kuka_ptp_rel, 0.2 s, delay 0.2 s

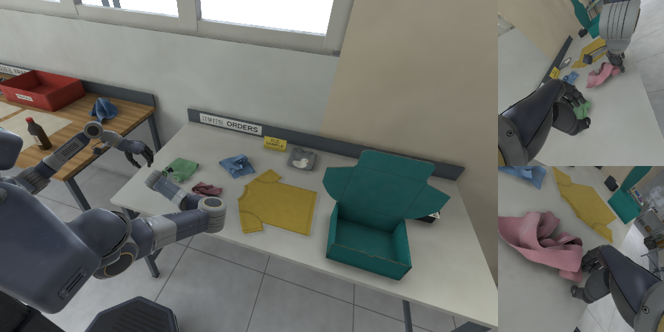R joints 26 70 -99 90 43 -107 133, 484 -168 19, 0 0 -100, 38 -93 0, 40, tips 15 19 124, 21 75 125, 4 74 125, -12 74 122, -28 77 109. L joints 40 59 -58 87 81 -74 -33, 540 90 161, 8 -19 -98, -41 89 -21, 31, tips 15 -24 124, 21 -70 125, 4 -69 125, -13 -70 122, -28 -72 109. Torso joints 544. Base. Camera -116 -610 923, 71 23 -66, 33 -94 4

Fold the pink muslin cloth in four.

R: PTP_REL {A1 -0.11, A2 -0.04, A3 0.03, A4 -0.17, A5 -0.03, A6 0.05, A7 -0.03}
R: GRIP(19.0)
R: SET_thumb({thumb_x 1.0, thumb_y 1.2, thumb_z -1.2})
R: SET_index({index_x 0.0, index_y -0.7, index_z -1.2})
R: SET_middle({middle_x 0.0, middle_y 1.6, middle_z -0.4})
R: SET_ring({ring_x 0.0, ring_y -2.1, ring_z 0.1})
R: SET_little({little_x -0.1, little_y -2.6, little_z 0.1})
L: GRIP(30.8)
